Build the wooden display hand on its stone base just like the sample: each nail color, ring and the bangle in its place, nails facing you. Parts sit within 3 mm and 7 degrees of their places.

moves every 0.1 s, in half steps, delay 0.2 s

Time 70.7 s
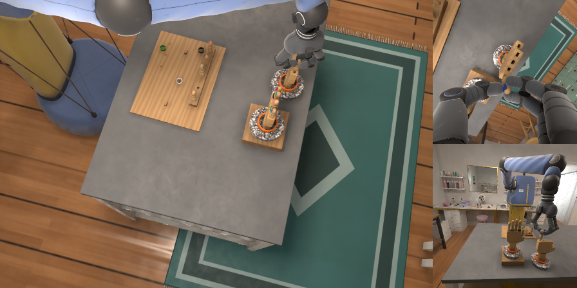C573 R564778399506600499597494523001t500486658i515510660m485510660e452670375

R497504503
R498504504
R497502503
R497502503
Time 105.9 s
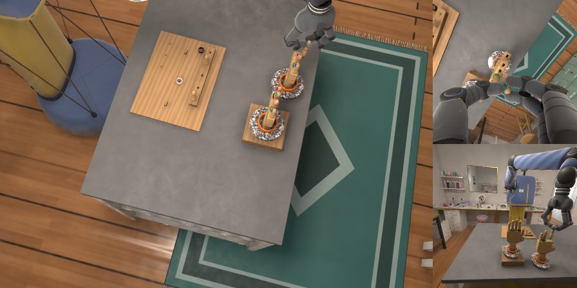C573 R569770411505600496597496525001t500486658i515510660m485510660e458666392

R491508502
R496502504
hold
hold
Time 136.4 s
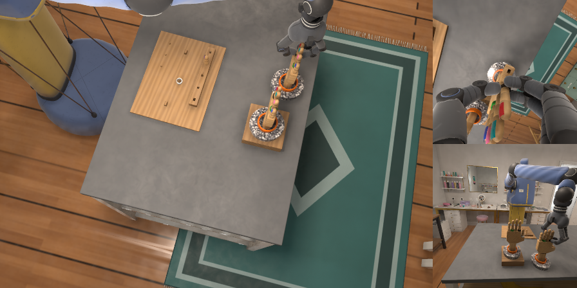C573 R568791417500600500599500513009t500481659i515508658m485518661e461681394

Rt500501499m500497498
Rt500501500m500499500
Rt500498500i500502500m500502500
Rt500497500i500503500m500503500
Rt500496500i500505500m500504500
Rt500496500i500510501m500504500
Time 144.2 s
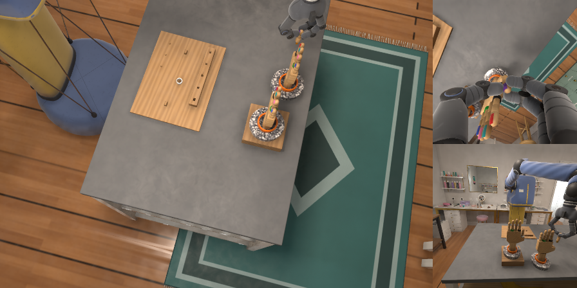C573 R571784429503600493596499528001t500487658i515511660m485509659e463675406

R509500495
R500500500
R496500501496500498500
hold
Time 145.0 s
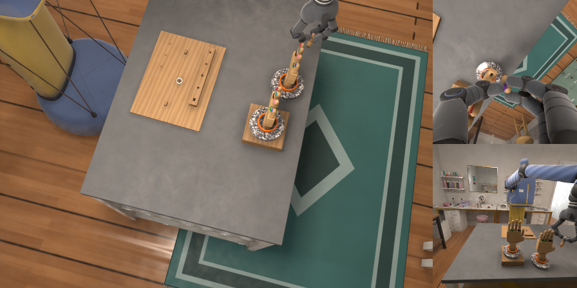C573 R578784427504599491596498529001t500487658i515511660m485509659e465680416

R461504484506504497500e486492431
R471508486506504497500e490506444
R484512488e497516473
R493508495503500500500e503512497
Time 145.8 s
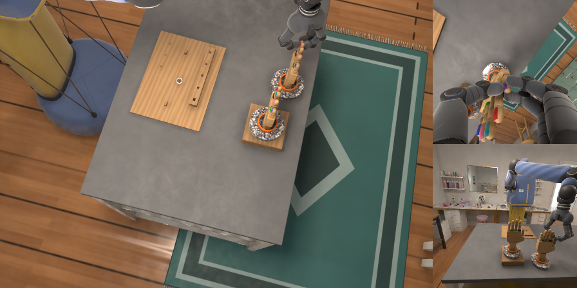C573 R570788422507600495596495526001t500487658i515511660m485509659e460674394

hold
hold
R496498501
hold
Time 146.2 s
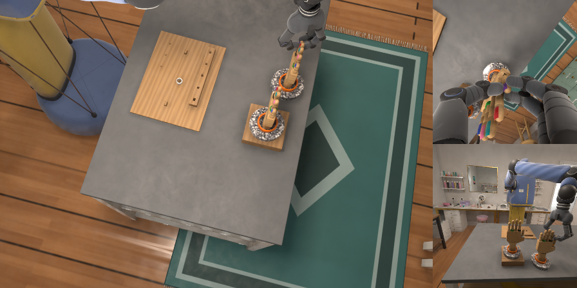C573 R569788422507600495596495526001t500487658i515511660m485509659e460675394

hold
hold
R498498504
R498500504
R498502504
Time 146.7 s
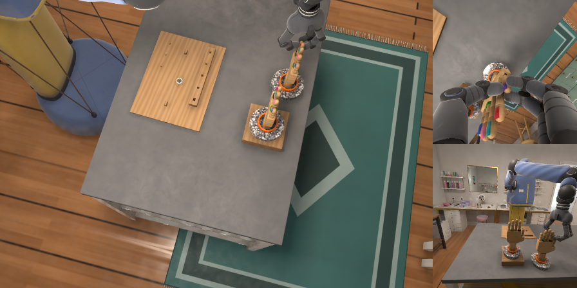C573 R569788421507600495596495526001t500487658i515511660m485509659e460675393

R500504503
hold
R497502503
R496502501
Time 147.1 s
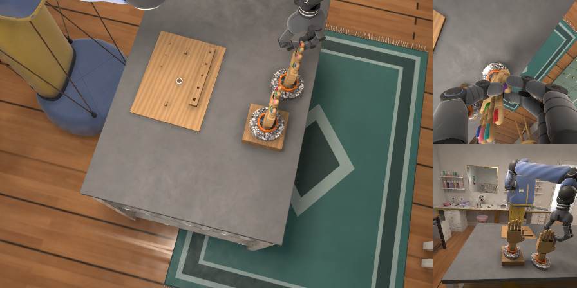C573 R569789422507600495596495526001t500487658i515511660m485509659e460675394

R496506501
R497506503
R498506504
R498502504
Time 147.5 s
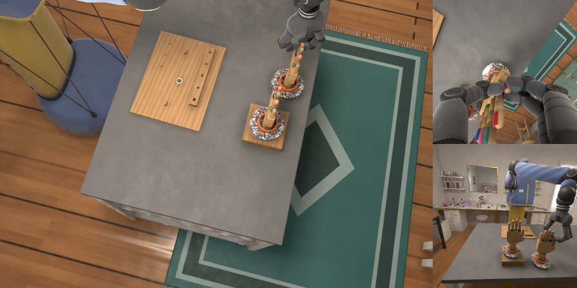C573 R569790422507600495596495526001t500487658i515511660m485509659e460676394

R497500503
hold
hold
hold
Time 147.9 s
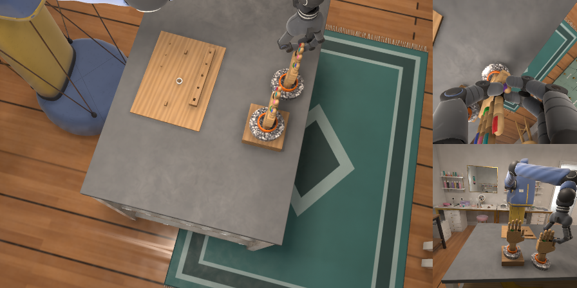C573 R569792422506600495596495526001t500487658i515511660m485509659e461677394

Rt500502499i500498499m500499499
Rt500499500i500502500m500503500
Rt500495500i500506500m500507500
Rt500494501i500507500m500508501
Ri500506500m500508501
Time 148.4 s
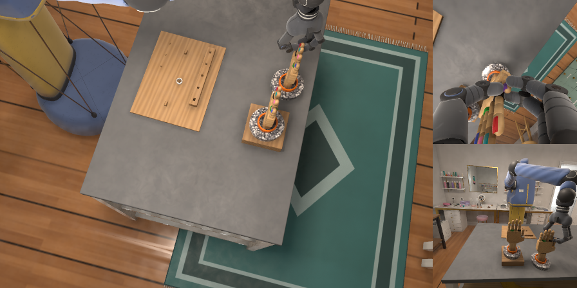C573 R569792422507600495596495526002t500486658i515512660m485510659e461677394

Ri500503500m500504500
Rt500499500m500501500
hold
R497488503
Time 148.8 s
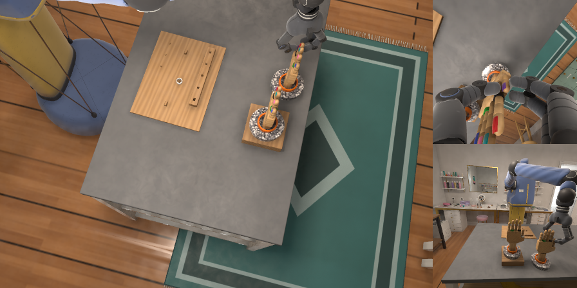C573 R569792422507600495596495526016t500480659i515519660m485519660e461677394

R497474503
R494448503t500495500i500505500m500505500
R487420501
R466412499501496501500e482446484
R435426494500492503500e468440453
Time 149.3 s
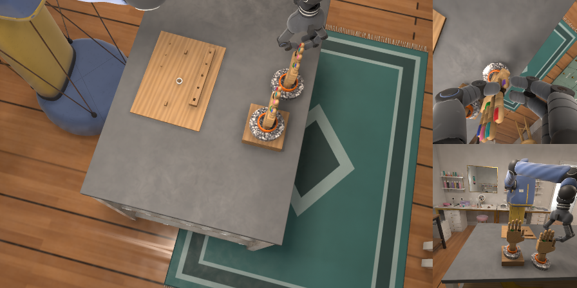C573 R569786422507600495596495526018t500479659i515520660m485520660e460674393

R406456489500490503500e458454422
R386488488501490504500e453472407
R379512486503488506500e453486407
R379530489503488506500
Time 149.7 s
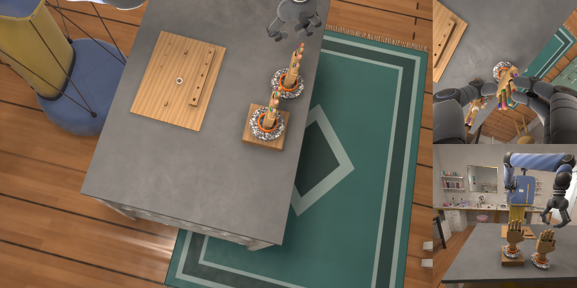C573 R556771420507600496595495531026t500476659i515524660m485524660e451660380

R380540491503488506500
R383546491500488506500e461518425
R384552489500488506500e463520433
R386556491503490506500e464524438
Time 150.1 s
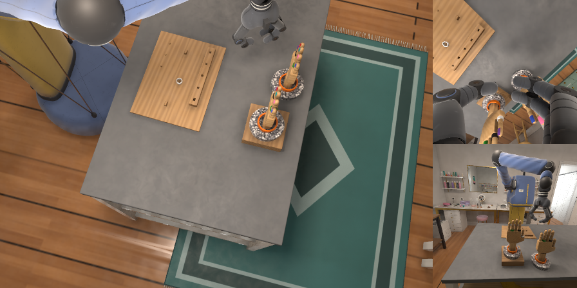C573 R530776417505600497592496540026t500476659i515524660m485524660e440658359

R387562490503490506500e464532438
R390564490501490504500e467538441
R393566490501490504500e470538446
R396568490501490504500e471540451
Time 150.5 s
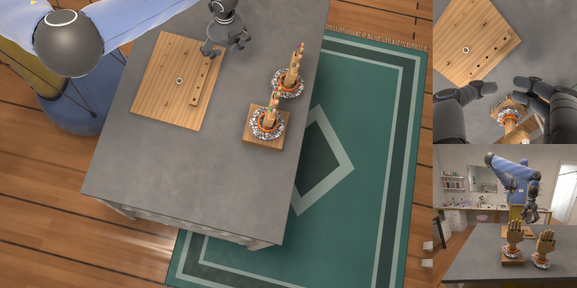C573 R505788415503600498588498547026t500476659i515524660m485524660e431662344

R400572492501490504500e472544452
R406572492503490503500e475548458
R420566492503490503500e480544467
R439558496e490538480
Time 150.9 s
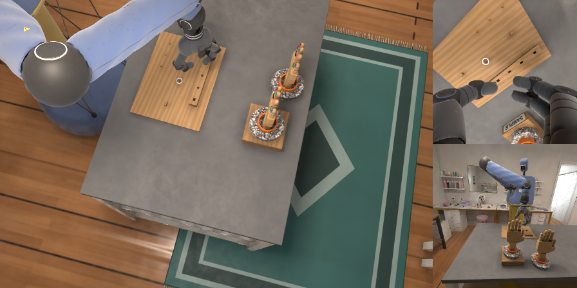C573 R482804412502600499584499554026t500476659i515524660m485524660e424670333

R460546498500496503500e496534487
R479530501
R490516501
hold
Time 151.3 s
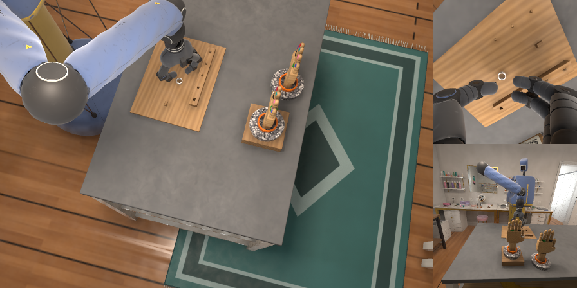C573 R469817410500600500581500558026t500476659i515524660m485524660e422678329

hold
R499496501
hold
hold
hold
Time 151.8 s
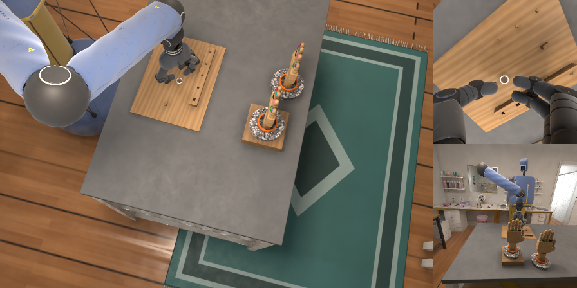C573 R467820410500600500581500559026t500476659i515524660m485524660e422679328

hold
R500496503
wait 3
R497510503
R496522504
R494534505
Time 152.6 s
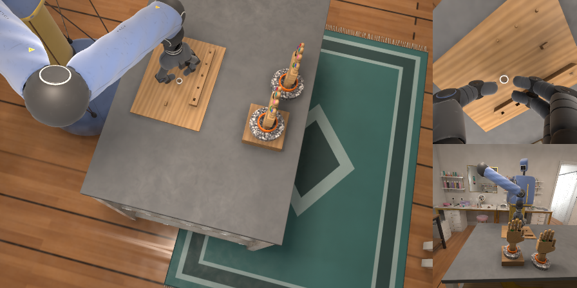C573 R468820410500600500581500559026t500476659i515524660m485524660e422679328

R494538505
R497532503
R499524501e499534493
R497518503e495538488
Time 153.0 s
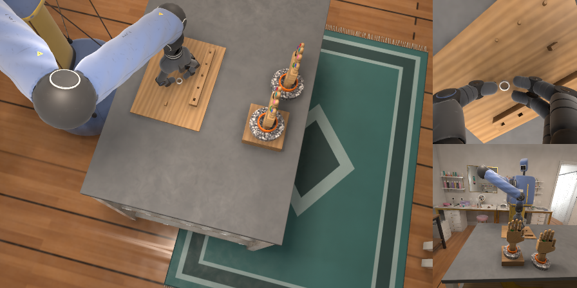C573 R467828411499600500581501559026t500476659i515524660m485524660e424685329

R499512501e492534486
R499506501
hold
hold
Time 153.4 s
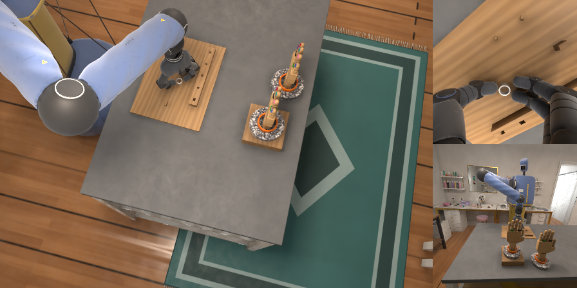C573 R467832410500600500581500559026t500476659i515524660m485524660e423691327

Rt500506500i500496500m500496500
Ri500495500m500495500
Rt500505500
Rt500503500i500495500m500495500
Rt500497500i500495500m500500501
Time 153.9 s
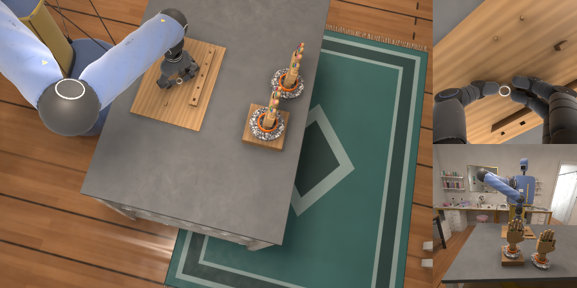C573 R467832411500600500581500559018t500480658i515521660m485521660e424692327

Ri500495500m500501500
Ri500495500
R500500503i500495500
Ri500495500
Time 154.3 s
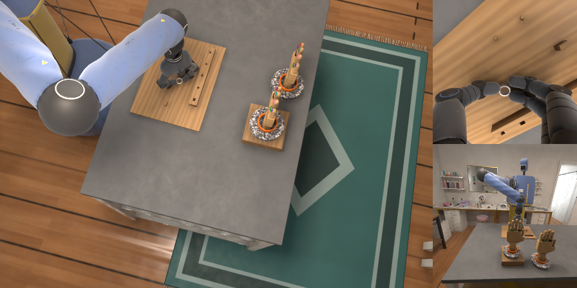C573 R467832411500600500581500559016t500479658i515515660m485519660e424692327

Ri500496500
Rt500501500i500501500m500500501
Rt500504500i500500499m500498500
Rt500504499i500499499m500497499
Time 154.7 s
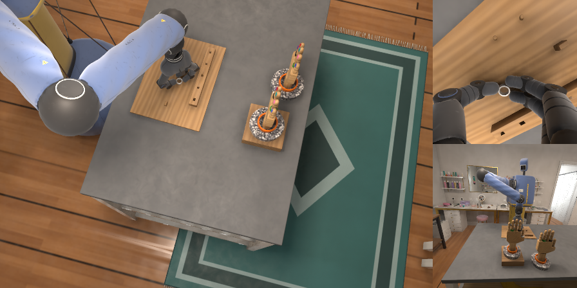C573 R467832411500600500581500559014t500478658i515509660m485519660e424692327

Rt500504499
hold
Ri500499500
Rm500497499
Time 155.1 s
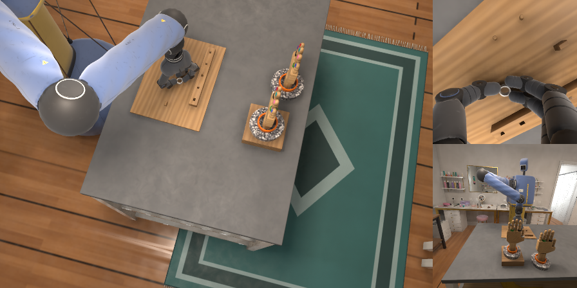C573 R467832411500600500581500559010t500481658i515509659m485518659e424692327

Ri500499500
hold
R499494501
R497482503
R500468506
R519446521500504500500
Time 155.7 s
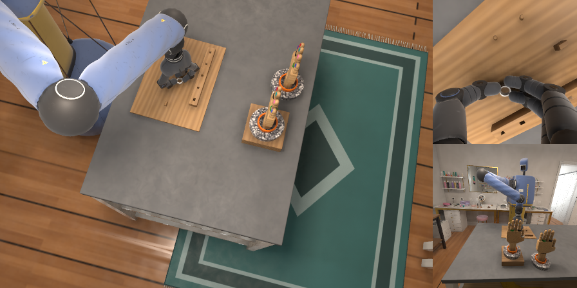C573 R467832411500600500581500559009t500482658i515507659m485518659e424692327

R544430536500508500500e520464525
R566422548500510500500e535456544
R580422554500512500500e542458554
R587424550500512500500e541462557
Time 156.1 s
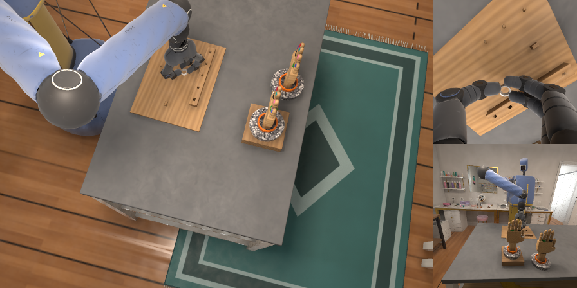C573 R473819416500600500583500555009t500482658i515507659m485518659e425686330

R590428545500512500500e540470555
R593430539500514500500e539472557
R598432535499514499500e537474558
R601434530499514499500e537476561
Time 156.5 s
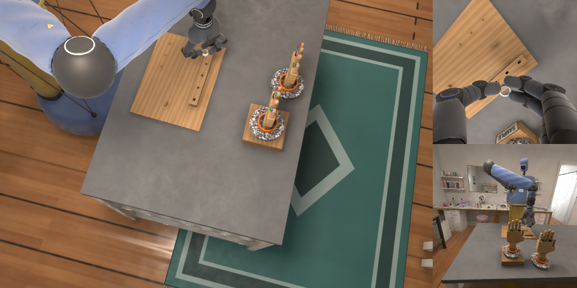C573 R493803426500600500588500547009t500482658i515507659m485518659e434676342

R604436524499514499500e536478562
R607440519499514499500e535478568
R609442512499514499500e533458581
R610444505500514497500e532458585
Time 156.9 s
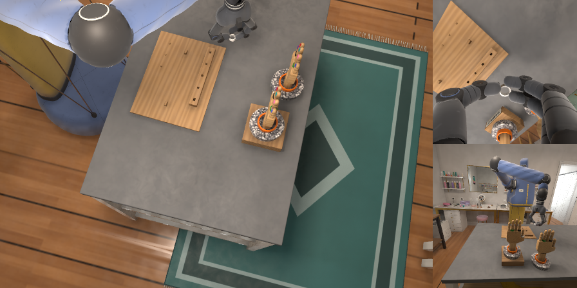C573 R513791431499600500592501538009t500482658i515507659m485518659e443670356

R612448498500514497500e533482581
R612458486499514499500e538506582
R614468479499516499500e540516591
R610486472499516496500
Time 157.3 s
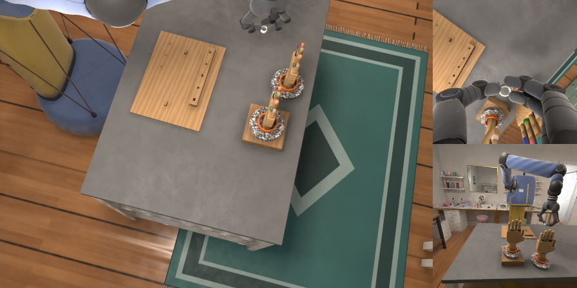C573 R538780432499600501596501528009t500482658i515507659m485518659e450663374

R599502469497514497500e541544598
R572524472497510497500e536550584
R546536482
R522536488497502497500
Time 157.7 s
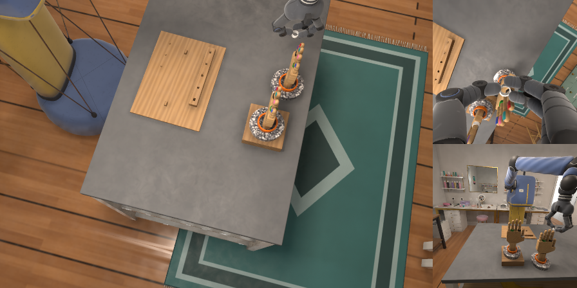C573 R565777426498600501599502516009t500482658i515507659m485518659e459668395

R505526493
R497512500
hold
hold
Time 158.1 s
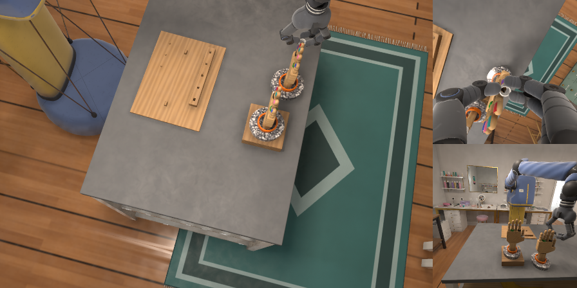C573 R570784423499600500599501514009t500482658i515507659m485518659e462675402

R497500503499500499500
R497500503
hold
hold
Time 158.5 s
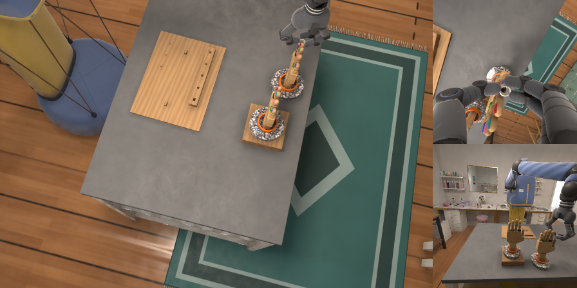C573 R570784423500600500599500514009t500482658i515507659m485518659e462675401

hold
hold
R494496503
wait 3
R497508500
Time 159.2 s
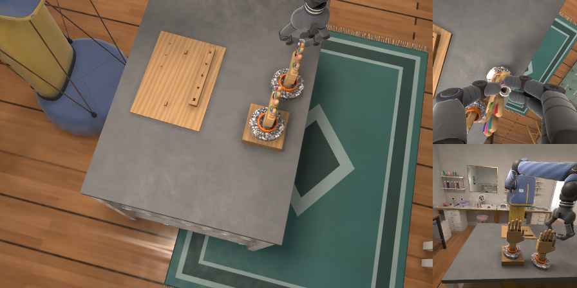C573 R569784423500600500599500514009t500482658i515507659m485518659e462675400

R497518500
R497520500
R497516503
R497514503
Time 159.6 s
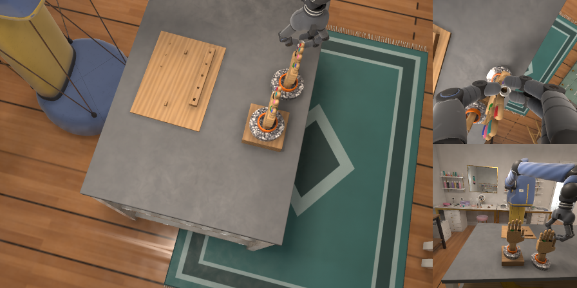C573 R569787423500600500599500514009t500482658i515507659m485518659e462676400

R497516503
R496522501
R496532501
R497538503
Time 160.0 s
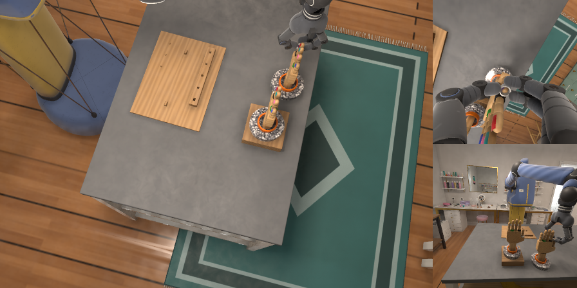C573 R570791423500600500599500514009t500482658i515507659m485518659e463679400

R499536501
R497526503
R497516503e505520512
R497504503e504510513
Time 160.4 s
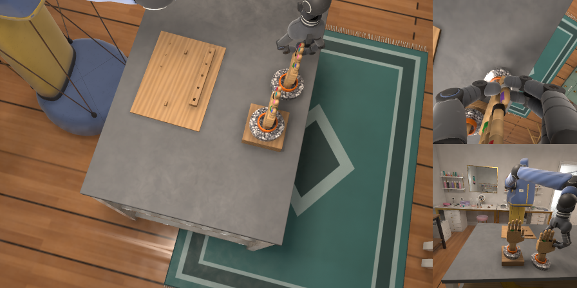C573 R570799423500600500599500514009t500482658i515507659m485518659e463684400

hold
hold
hold
Rm500497500
